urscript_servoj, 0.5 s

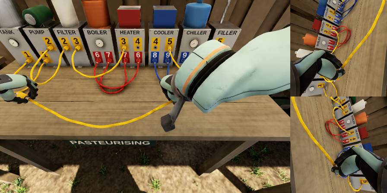R joints 144 61 -103 130 94 -82 96, 496 -79 128, 20 -28 -94, 89 46 6, 7, tips 13 28 104, 18 45 106, 3 50 105. L joints 98 114 -68 132 97 -63 35, 500 346 126, 20 28 -94, -88 47 -5, 7, tips 13 -31 103, 17 -50 104, 3 -53 105. Torso joints 110. Base. Head 0 27. Camera 251 1 389, 70 0 -71, 0 -100 0
servoj([2.5058, 1.0620, -1.7897, 2.2703, 1.6484, -1.4355, 1.6709]) # right
rq_move(233) # right
set_thumb([0.013, 0.028, 0.104]) # right
set_index([0.018, 0.045, 0.106]) # right
set_middle([0.003, 0.050, 0.105]) # right
servoj([1.7059, 1.9974, -1.1897, 2.2978, 1.6982, -1.0976, 0.6102]) # left
rq_move(231) # left
set_thumb([0.013, -0.031, 0.103]) # left
set_index([0.017, -0.050, 0.104]) # left
set_middle([0.003, -0.053, 0.105]) # left
set_torso([0.110])
set_base([0.000, 0.000, 0.0000])
set_head([0.0006, 0.4735])

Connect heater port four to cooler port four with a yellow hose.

servoj([2.3149, 1.2749, -1.6102, 2.1490, 1.6676, -1.0181, 0.7269]) # right
rq_move(255) # right
set_thumb([0.014, 0.047, 0.097]) # right
set_index([0.016, 0.031, 0.100]) # right
set_middle([0.004, 0.043, 0.102]) # right
servoj([1.8761, 1.6839, -1.2194, 2.1469, 1.9512, -1.0437, 0.1690]) # left
rq_move(255) # left
set_thumb([0.014, -0.045, 0.098]) # left
set_index([0.017, -0.041, 0.101]) # left
set_middle([0.004, -0.046, 0.103]) # left
set_base([0.000, 0.000, 0.0002])
set_head([0.0020, 0.4744])
